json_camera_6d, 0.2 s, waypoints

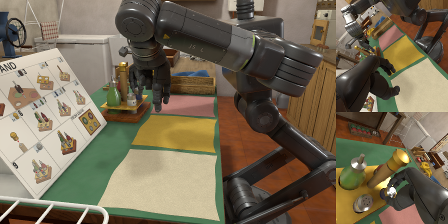R -119 -87 1055, -1 92 39, -52 -33 79, 22, tips 14 26 124, 23 62 126, 6 64 125, -10 43 56, -22 42 51. L -18 -23 626, 1 93 36, -15 36 -92, 37, tips 15 -20 124, 24 -72 125, 6 -72 125, -10 -40 66, -22 -39 60. Base. Camera 385, 0 -93 -36
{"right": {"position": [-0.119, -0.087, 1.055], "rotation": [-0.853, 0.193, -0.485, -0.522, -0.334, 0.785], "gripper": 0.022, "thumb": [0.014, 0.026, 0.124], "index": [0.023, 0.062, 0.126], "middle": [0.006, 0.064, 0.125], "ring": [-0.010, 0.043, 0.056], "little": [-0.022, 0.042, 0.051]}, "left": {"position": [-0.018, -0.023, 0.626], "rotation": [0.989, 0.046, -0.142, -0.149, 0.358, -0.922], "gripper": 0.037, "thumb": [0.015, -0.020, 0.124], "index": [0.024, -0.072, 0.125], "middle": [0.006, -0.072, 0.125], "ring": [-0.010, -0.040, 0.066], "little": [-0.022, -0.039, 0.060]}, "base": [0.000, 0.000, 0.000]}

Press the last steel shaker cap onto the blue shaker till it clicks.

{"right": {"position": [-0.119, -0.087, 1.055], "rotation": [-0.853, 0.196, -0.485, -0.523, -0.333, 0.785], "gripper": 0.007, "thumb": [0.016, 0.053, 0.115], "index": [0.021, 0.047, 0.120], "middle": [0.006, 0.052, 0.120], "ring": [-0.011, 0.042, 0.056], "little": [-0.021, 0.041, 0.052]}, "left": {"position": [-0.018, -0.023, 0.626], "rotation": [0.989, 0.045, -0.142, -0.149, 0.358, -0.922], "gripper": 0.038, "thumb": [0.015, -0.020, 0.124], "index": [0.023, -0.073, 0.125], "middle": [0.006, -0.073, 0.125], "ring": [-0.010, -0.040, 0.065], "little": [-0.021, -0.040, 0.059]}, "base": [0.000, 0.000, 0.000]}
